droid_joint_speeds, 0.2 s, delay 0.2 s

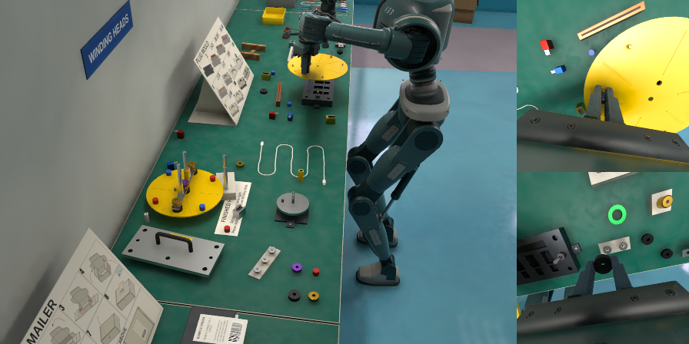R joints 98 86 -113 121 -97 77 -143, 338 -379 120, 0 1 -100, -3 -100 -1, 29. L joints 100 8 -107 96 -82 73 -126, 400 -33 156, 1 0 -100, -52 -85 0, 7. Torso joints 423. Base. Camera 289 1927 1135, 12 -79 -60, -99 -15 0

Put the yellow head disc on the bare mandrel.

[0.01, -0.02, 0.01, 0.02, 0.00, 0.02, 0.04, 1.00, 0.00, 0.04, 0.00, 0.03, -0.01, -0.01, -0.01, 1.00, 0.000, 0.002, 0.008, 0.01]
